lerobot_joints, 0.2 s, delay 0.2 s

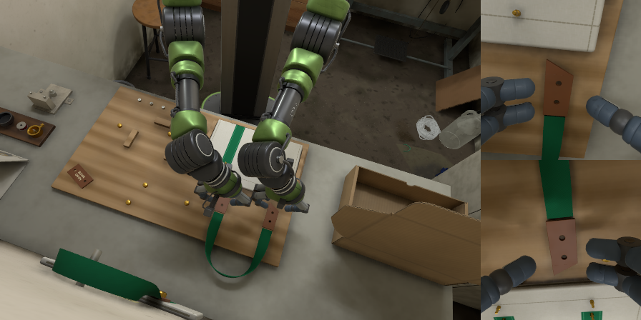R joints -10 29 65 37 -78 112, 651 -55 60, -1 1 -100, -26 -97 0, 40, tips 0 -29 130, 12 28 130, -12 28 130. L joints -20 35 55 -40 -93 -86, 656 89 60, 0 0 -100, 26 97 0, 41, tips 0 30 130, 12 -29 131, -12 -29 131. Torso joints 664. Base. Camera 913 -41 800, -46 3 -89, -6 100 7
{"right_j1.pos": -9.9, "right_j2.pos": 29.0, "right_j3.pos": 65.3, "right_j4.pos": 37.0, "right_j5.pos": -77.9, "right_j6.pos": 112.3, "right_grip.pos": 32, "right_thumb_x.pos": 0.0, "right_thumb_y.pos": -29.1, "right_thumb_z.pos": 129.6, "right_index_x.pos": 11.5, "right_index_y.pos": 28.2, "right_index_z.pos": 130.5, "right_middle_x.pos": -11.5, "right_middle_y.pos": 28.2, "right_middle_z.pos": 130.5, "left_j1.pos": -19.9, "left_j2.pos": 35.4, "left_j3.pos": 54.7, "left_j4.pos": -40.0, "left_j5.pos": -93.2, "left_j6.pos": -86.0, "left_grip.pos": 33, "left_thumb_x.pos": 0.0, "left_thumb_y.pos": 29.5, "left_thumb_z.pos": 129.6, "left_index_x.pos": 11.5, "left_index_y.pos": -28.8, "left_index_z.pos": 130.6, "left_middle_x.pos": -11.5, "left_middle_y.pos": -28.8, "left_middle_z.pos": 130.6, "t1.pos": 664.2, "forward.pos": 0.0, "left.pos": 0.0, "turn_left.pos": 0.0}

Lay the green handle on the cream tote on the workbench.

{"right_j1.pos": -9.6, "right_j2.pos": 30.2, "right_j3.pos": 56.9, "right_j4.pos": 38.2, "right_j5.pos": -72.1, "right_j6.pos": 107.4, "right_grip.pos": 32, "right_thumb_x.pos": 0.0, "right_thumb_y.pos": -30.2, "right_thumb_z.pos": 129.6, "right_index_x.pos": 11.5, "right_index_y.pos": 28.1, "right_index_z.pos": 130.4, "right_middle_x.pos": -11.5, "right_middle_y.pos": 28.1, "right_middle_z.pos": 130.4, "left_j1.pos": -20.0, "left_j2.pos": 37.5, "left_j3.pos": 44.5, "left_j4.pos": -40.1, "left_j5.pos": -86.6, "left_j6.pos": -81.5, "left_grip.pos": 32, "left_thumb_x.pos": 0.0, "left_thumb_y.pos": 29.2, "left_thumb_z.pos": 129.6, "left_index_x.pos": 11.5, "left_index_y.pos": -29.0, "left_index_z.pos": 130.6, "left_middle_x.pos": -11.5, "left_middle_y.pos": -29.0, "left_middle_z.pos": 130.6, "t1.pos": 664.2, "forward.pos": -0.1, "left.pos": -0.1, "turn_left.pos": 0.0}
